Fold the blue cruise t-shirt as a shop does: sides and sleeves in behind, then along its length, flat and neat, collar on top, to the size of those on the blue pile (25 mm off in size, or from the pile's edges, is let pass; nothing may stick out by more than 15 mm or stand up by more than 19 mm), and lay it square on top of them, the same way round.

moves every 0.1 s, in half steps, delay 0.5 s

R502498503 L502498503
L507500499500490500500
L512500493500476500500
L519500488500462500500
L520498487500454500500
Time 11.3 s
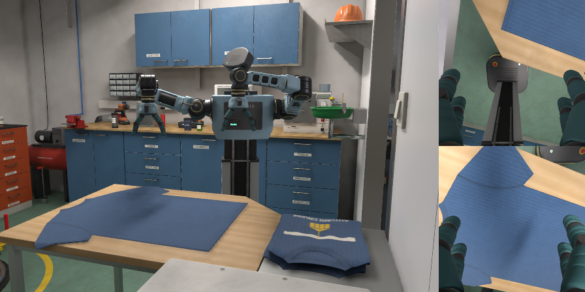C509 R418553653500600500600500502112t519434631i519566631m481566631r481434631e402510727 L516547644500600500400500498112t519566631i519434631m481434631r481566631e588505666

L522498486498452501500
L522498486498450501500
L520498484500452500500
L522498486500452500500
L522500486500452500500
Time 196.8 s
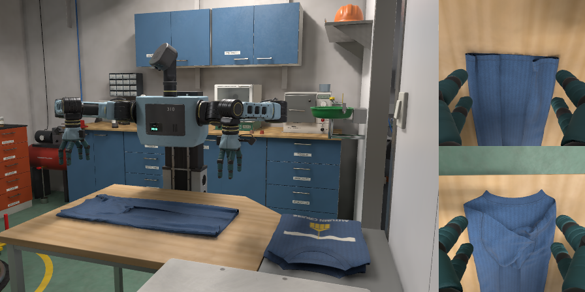C509 R348576619500600500531500595098t519443631i519557631m481557631r481443631e312528687 L507577566500600500469500405098t519557631i519443631m481443631r481558631e554528625

R500498503
R498498504 L498498504
hold
R498498504
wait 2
R505502503500494500500t500506500i500494500m500494500r500506500
R512508506500486500500t500513500i500488500m500488500r500512500
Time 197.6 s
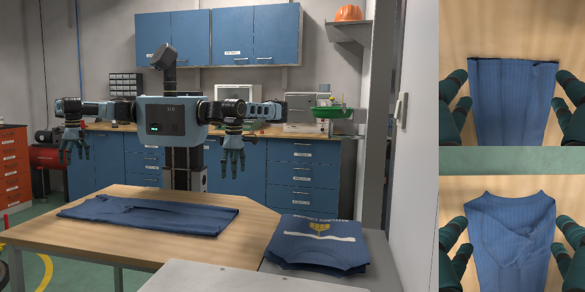C509 R348576619500600500531500595098t519443631i519557631m481557631r481443631e312528687 L509576566500600500470500405098t519557631i519443631m481443631r481558631e555529627

R519512508500480500500t500512500i500488500m500488500r500512500
R522514508500476500500t500512500i500488500m500488500r500512500
R523514510500474500500t500512500i500488500m500488500r500512500
R526516510500472500500t500512500i500488500m500488500r500512500
R527518512500470500500t500512500i500488500m500488500r500512500
R529518511500466500500t500512500i500488500m500488500r500512500
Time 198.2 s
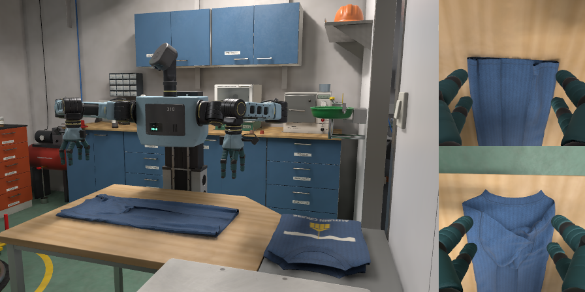C509 R348577620500600500527500596082t519452631i519550631m481550631r481450631e312528687 L509576566500600500469500405098t519557631i519443631m481443631r481558631e555529627

R530520512500464500500t500512500i500488500m500488500r500512500
R533520512500464500500t500512500i500488500m500488500r500512500
R533522512499462498500t500507500i500487500m500487500r500513500e503496490
R533522512499462498500t500505500i500494500m500494500r500506500e503496488
R533524512500460500500t500503500i500494500m500494500r500506500
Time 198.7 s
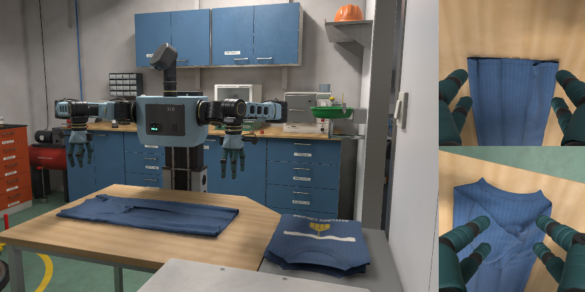C509 R353580621500600500508500600047t519470631i519533631m481533631r481467631e313529686 L509576566500600500470500405098t519557631i519443631m481443631r481558631e555529627

R534524514500458500500t500504499i500495498m500495498r500505498
R535526513500458500500t500501500i500498500m500499500r500501500
R537526514500458500500i500499500m500499500r500501500
R537528514500458500500
R537528514502456499500
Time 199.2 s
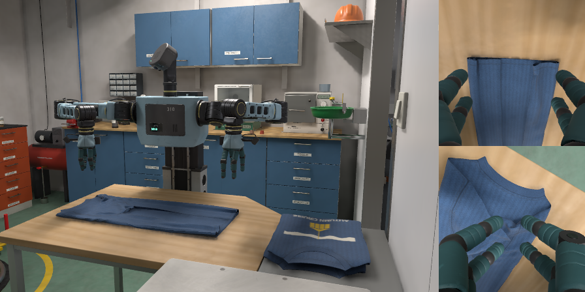C509 R360585623500600500481500598018t519483631i519518631m481517631r481483631e313529684 L509576566500600500470500405098t519557631i519443631m481443631r481558631e555529627

R535528513499456498500
R534528514500456497500
R533530512499456498500
R531530514500456500500
R531532514500456500500
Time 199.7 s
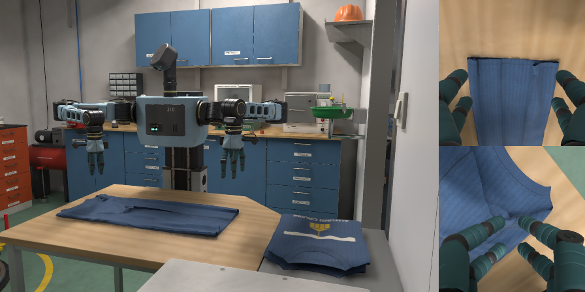C509 R367590625499600500453500588014t519485631i519515631m481515631r481485631e313530680 L509576566500600500470500405098t519557631i519443631m481443631r481558631e555529627

R530530512500458500500
R527532512500458500500
R526532510499460498500
R524532511499460498500
R521532511499462498500
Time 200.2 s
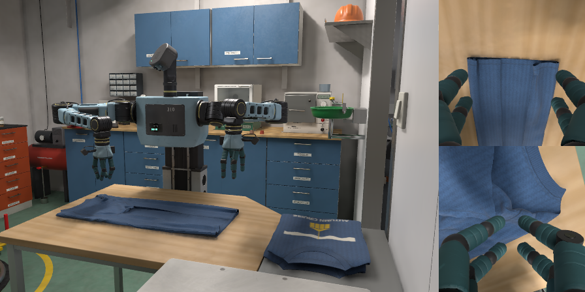C509 R374597627500600500428500569014t519485631i519515631m481514631r481486631e315533675 L509576566500600500470500405098t519557631i519443631m481443631r481558631e555529627

R519532511500462500500
R517532509500464500500e508508481
R516530508500466500500e510508480
R515528509500468500500e508508484
R512528509500472500500e506506485
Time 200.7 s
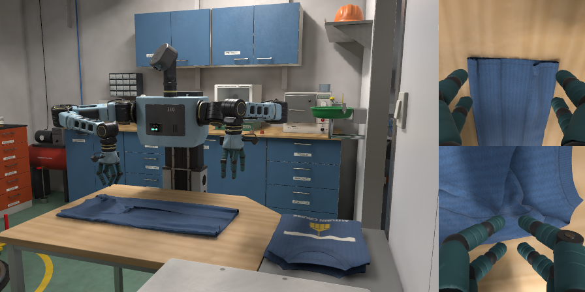C509 R380603629500600500411500546014t519485631i519515631m481514631r481486631e316536670 L509576566500600500469500405098t519557631i519443631m481443631r481558631e555529627

R512526509499474498500e506506488
R511524507499476498500e507510489
R509520505499478498500
hold
R502506503500492500500
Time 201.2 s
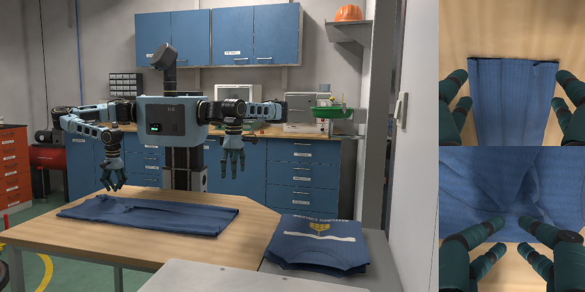C509 R384610631500600500403499522014t519485631i519515631m481514631r481486631e318538666 L509576566500600500470500405098t519557631i519443631m481443631r481558631e555529627

hold
R500500503
hold
hold
hold
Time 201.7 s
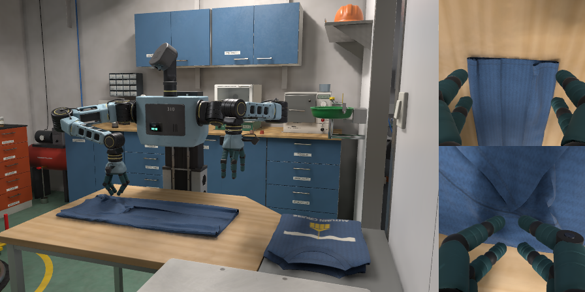C509 R386614631500600500400500508014t519485631i519515631m481514631r481486631e319539664 L509576566500600500469500405098t519557631i519443631m481443631r481558631e555529627

R497506502
R495514504
R491522505
R488524504
R482526504
R478524504
R471520505
R464514506
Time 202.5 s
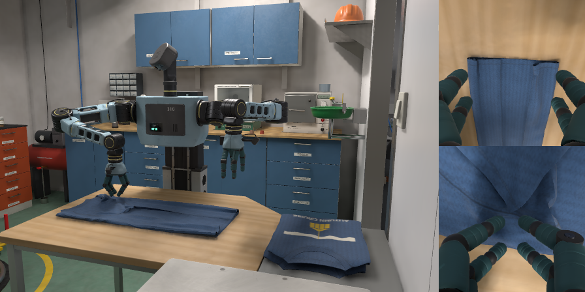C509 R385616632500600500400500507014t519485631i519515631m481514631r481486631e319540664 L509576566500600500470500405098t519557631i519443631m481443631r481558631e555529627

R461508505
R457504506
R457500506
R454498506
R455498505
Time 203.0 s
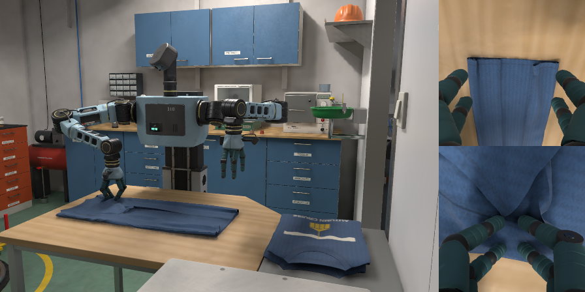C509 R381620632500600500400500507013t519485631i519515631m481514631r481486631e318541667 L509576566500600500470500405098t519557631i519443631m481443631r481558631e555529627

R455500505
R457500506
R457500506
R458500505
R461500505
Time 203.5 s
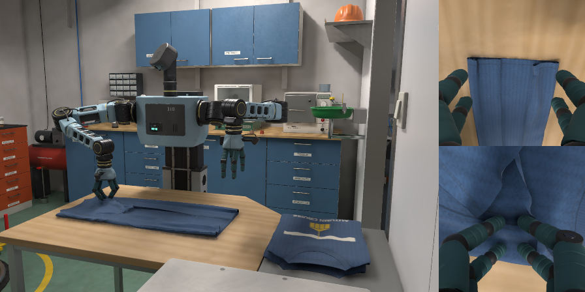C509 R373621633500600500400500507013t519485631i519514631m481514631r481485631e315540675 L509576566500600500470500405098t519557631i519443631m481443631r481558631e555529627

R464500503
R467500503
R471500502
R475500504
hold
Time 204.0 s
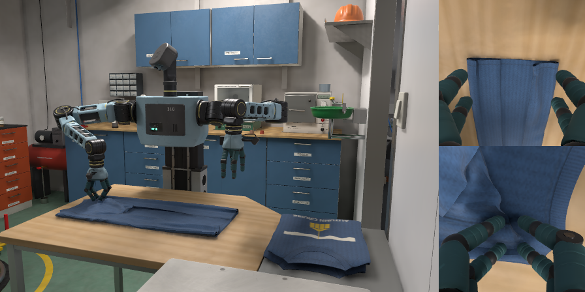C509 R364621634500600500400500507013t519485631i519514631m481514631r481485631e313539684 L509576566500600500470500405098t519557631i519443631m481443631r481558631e555529627

hold
R497500502
hold
hold
hold
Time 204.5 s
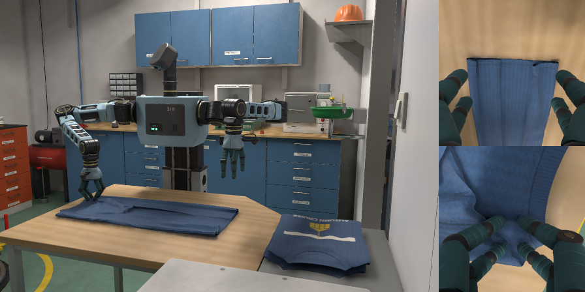C509 R358621634500600500400500507013t519485631i519514631m481514631r481485631e313538689 L509576566500600500470500405098t519557631i519443631m481443631r481558631e555529627

hold
R497482500500504500500t500494500i500506500m500507500r500494500
R493464498500508500500t500484500i500517500m500517500r500483500
R489444496500512500500
R489434493500516500500
R491428489500520500500
R492426483500524500500
R496426478500526500500
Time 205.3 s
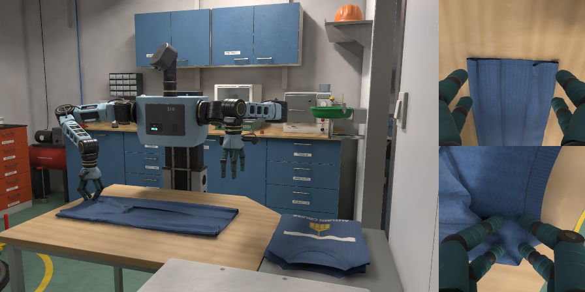C509 R357620634500600500400500508020t519482631i519517631m481517631r481483631e312538690 L509576566500600500469500405098t519557631i519443631m481443631r481558631e555529627

R496430475500528500500
R499434473500530500500
R500440474500530500500
R501448476500526500500e500480474 Le497500500
R500456480500522500500
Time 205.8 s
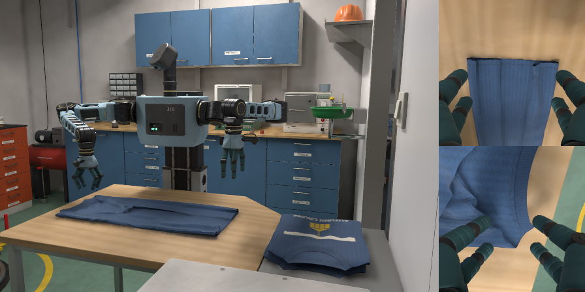C509 R355606632500600500402500521046t519469631i519531631m481531631r481469631e312535693 L509576566500600500470500405098t519557631i519443631m481443631r481558631e555529627

R500472487
hold
hold
hold
hold
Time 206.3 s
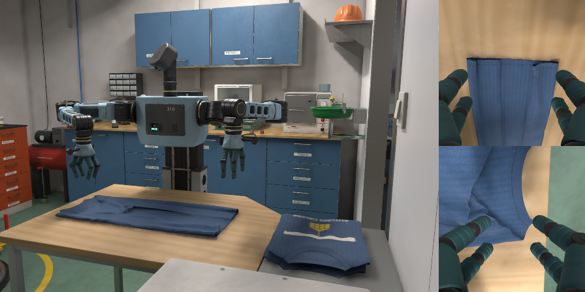C509 R355594626500600500408500540046t519469631i519531631m481531631r481469631e312532691 L509576566500600500470500405098t519557631i519443631m481443631r481558631e555529627

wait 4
B500500502
B499501509
R501500502 B498501519
B498502531
B497503541
R501500502 B496503550
L501500502 B495503558
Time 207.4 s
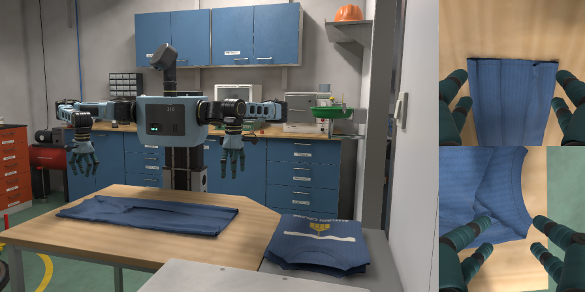C509 R355591625500600500410500543046t519469631i519531631m481531631r481469631e312530689 L509576566500600500470500405098t519557631i519443631m481443631r481558631e555529627

B495504566
B495505573
B494505578
B493505582
B493505584
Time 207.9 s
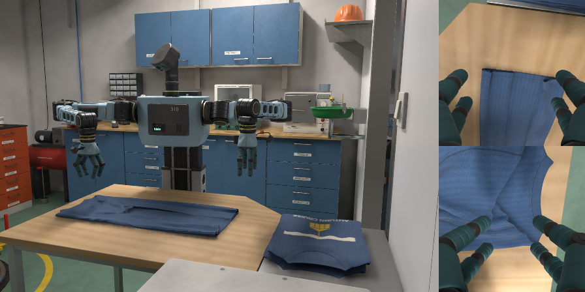C509 R364592616500600500406500533046t519469631i519531631m481531631r481469631e315530675 L524576575500600500481500402098t519557631i519443631m481443631r481558631e563529641

B493505586
B493505586
B493505584
B494505580
B494505576
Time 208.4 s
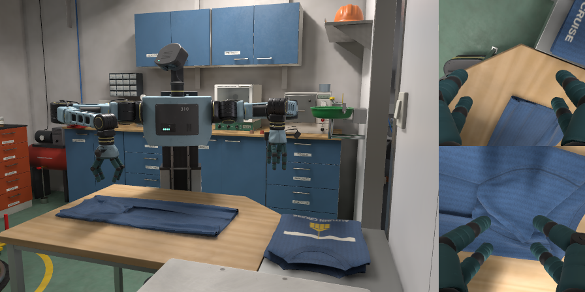C509 R390592601500600500400500507046t519469631i519531631m481531631r481469631e327530645 L555577602500600500507500400098t519557631i519443631m481443631r481558631e575529676

B495505571
B495504564
B496503556
B496503547
B497503537
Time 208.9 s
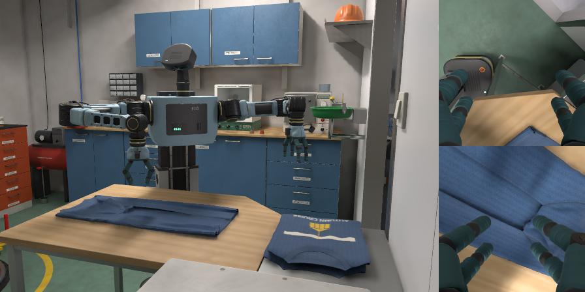C509 R422591592500600500403500478046t519469631i519531631m481531631r481469631e349530615 L580576642500600500536500407098t519557631i519443631m481443631r481558631e577529719

B498502527
B499501517
hold
hold
hold
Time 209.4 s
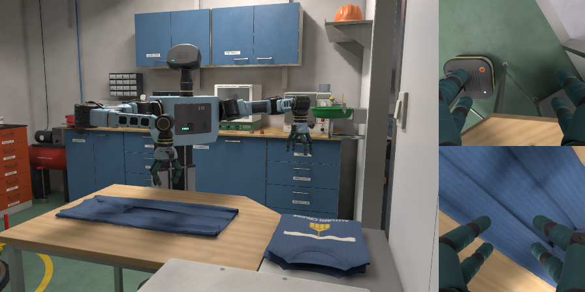C509 R447591592500600500410500457046t519469631i519531631m481531631r481469631e371530599 L590576675500600500555500417098t519557631i519443631m481443631r481558631e571529749

hold
hold
R503500498500502500500t500502500i500498500m500498500r500503500 L489502493500508500500t500497500i500503500m500502500r500497500
R507502492500504500500t500505500i500495500m500495500r500505500 L482506484500514500500t500488500i500513500m500512500r500487500
R510504487500508500500t500505500r500505500 L473508473500522500500t500488500m500512500r500487500
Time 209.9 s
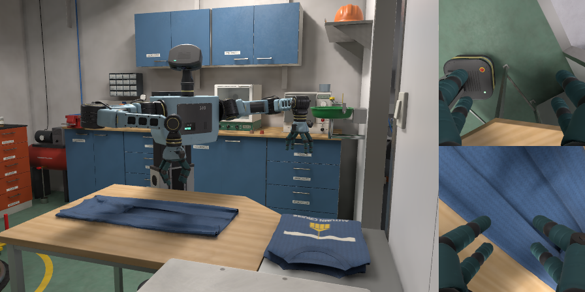C509 R453592593500600500412500452046t519469631i519531631m481531631r481469631e377530595 L591576684500600500560500420098t519557631i519443631m481443631r481558631e568529757

R512506483500508500500t500501500i500499500m500499500r500501500 L470510468500526500500t500488500i500512500m500512500r500487500
R512506480500510500500t500505499i500493499m500493499r500507499 L466510463500528500500t500488500i500512500m500512500r500487500
R515506480500510500500t500501500i500499500m500499500r500501500 L463510463500530500500t500488500i500512500m500512500r500487500
R515504478499510498500t500506499i500492498m500492498r500508498 L461512460500532500500t500488500i500512500m500512500r500488500
R518506478499512498500t500499500i500501500m500501500r500499500 L458512457498536501500t500488500i500512500m500512500r500488500
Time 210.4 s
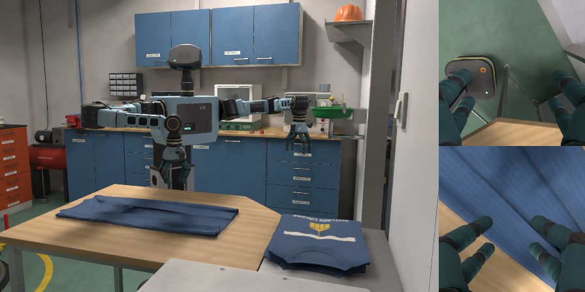C509 R454592592500600500412500453041t519472631i519529631m481528631r481471631e377530595 L589577682500600500556500417084t519550631i519449631m481449631r481551631e569528756

R517506476499512498500i500501500r500499500 L456514453498538501500t500495500i500510500m500511500r500495500
R519508475500512500500m500503501 L453514453498540501500t500496500i500505500m500505500r500495500
R519508475500512500500 L452516451497540500500r500498500
R520508474500514500500 L450516450499540498500t500494499i500506499m500506499r500492499
R522506473499514498500 L449518448500542500500t500499500i500502500m500502500r500497500e511484443
